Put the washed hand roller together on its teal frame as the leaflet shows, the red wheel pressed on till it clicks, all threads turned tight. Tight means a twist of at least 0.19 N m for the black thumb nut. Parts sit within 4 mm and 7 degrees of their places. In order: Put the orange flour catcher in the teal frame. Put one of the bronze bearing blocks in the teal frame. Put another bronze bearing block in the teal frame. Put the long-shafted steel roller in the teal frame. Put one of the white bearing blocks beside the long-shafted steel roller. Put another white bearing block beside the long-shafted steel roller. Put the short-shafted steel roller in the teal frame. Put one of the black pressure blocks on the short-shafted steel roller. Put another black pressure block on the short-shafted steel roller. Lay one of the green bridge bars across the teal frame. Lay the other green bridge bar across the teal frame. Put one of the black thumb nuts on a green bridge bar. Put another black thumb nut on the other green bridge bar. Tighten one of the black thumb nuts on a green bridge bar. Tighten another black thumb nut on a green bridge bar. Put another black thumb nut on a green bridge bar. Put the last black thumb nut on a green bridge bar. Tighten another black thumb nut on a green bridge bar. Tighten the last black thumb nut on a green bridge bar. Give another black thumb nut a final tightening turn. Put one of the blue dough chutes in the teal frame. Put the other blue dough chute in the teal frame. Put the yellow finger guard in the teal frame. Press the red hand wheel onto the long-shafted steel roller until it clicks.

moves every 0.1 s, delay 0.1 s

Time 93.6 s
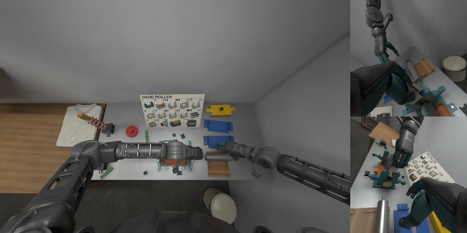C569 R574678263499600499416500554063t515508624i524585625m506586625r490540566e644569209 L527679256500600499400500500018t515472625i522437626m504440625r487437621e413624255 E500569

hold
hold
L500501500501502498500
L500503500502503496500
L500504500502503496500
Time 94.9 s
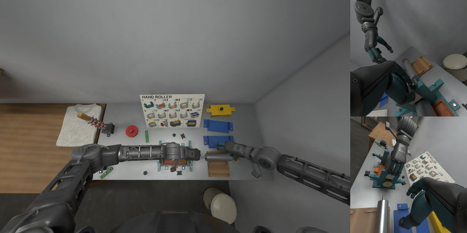C569 R574678263499600499416500554063t515508624i524585625m506586625r490540566e644569209 L527694256506600503400506505018t515472625i521437626m504440625r488437621e413626252 E500569

L500514500
L500507500
hold
hold
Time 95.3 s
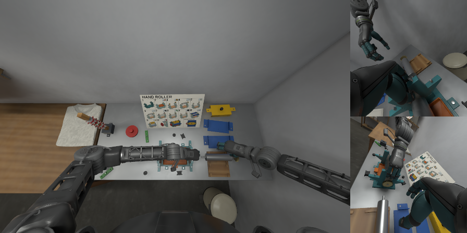C569 R574678263499600499416500554063t515508624i524585625m506586625r490540566e644569209 L527699256506600503400506505018t515472625i521437626m504440625r488437621e414628251 E500569

R502507498500504500500i500501500m500501500 Lt501488497i499508497r500501500
R503513495500509500500 L500500500t500496499i500503499m500501500
R503514494500511500500 Lt500501500i500499500m500499500r500499500
R503511495500511500500 Lt500503500i500497500m500497500r500497500
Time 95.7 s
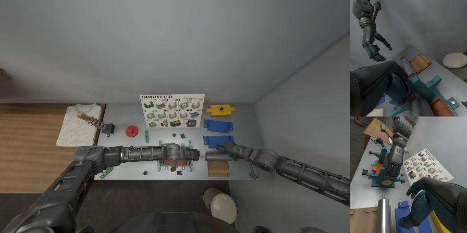C569 R575682262499600499422500562064t515508624i524586625m506587625r490540566e644570209 L527699256506600503400506505020t515473625i521436626m504440625r488437622e414628251 E500569

R503509496500511500500 Lt500505500i500495500m500494500r500495500
R502509496500511500500 Lt500508499i500491499m500488500r500492500
R502509497500511500500 Lt500504500i500494500m500491500
R502510497500511500500 Lt500501500
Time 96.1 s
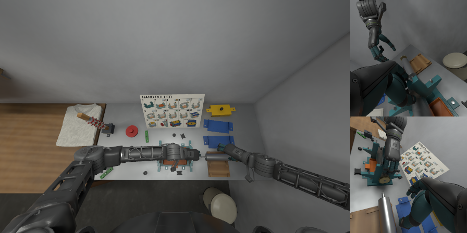C569 R576686260499600499431500572064t515508624i524586625m506587625r490540566e644571209 L527699256506600503400506505034t515479624i521429625m504431625r488430622e414628251 E500569

R504514495500515499500 L500499500t500498500
R506519491500522499500 Li500501500
R506523490500528500500 L499495500
R504527492500532501500 L498483500
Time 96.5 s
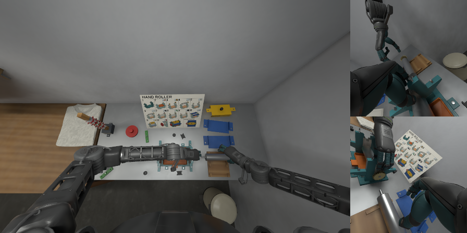C569 R578693258500600499452501588064t515508624i524586625m506587625r490540566e644575210 L527699256506600503400506505035t515478624i521428626m504428625r488428621e414628251 E500569

R502529495500533501500e492531516 L494471501500498500500
R500529498500530500500 L485466504499495501500
R500527501501524499500 L471468507499491501500
R499523499500514499500 L454476510499487501500
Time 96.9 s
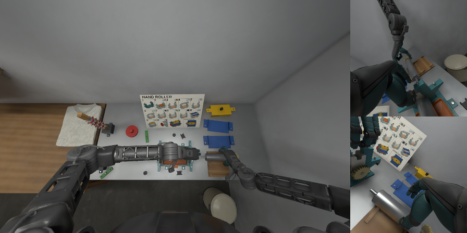C569 R579704256499600499494501600064t515508624i524586625m506587625r490540566e641587216 L523687257505600502400505500035t515478624i521428626m504428625r488428621e409625251 E500569

R499517499 L441485510499485501500
R500508500500501500500 L434492511498484502500
L432496512498483502500e447468471
L432499511498483502500
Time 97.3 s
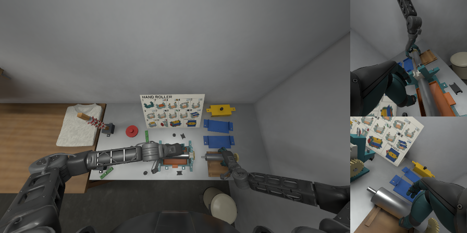C569 R579710256499600499503501600064t515508624i524586625m506587625r490540566e638594218 L498681262503600501402503478035t515478624i521428626m504428625r488428621e389618242 E500569

L432499510499484501500
L432500509499485501500
L431500508499487501500
L431499508499493501500
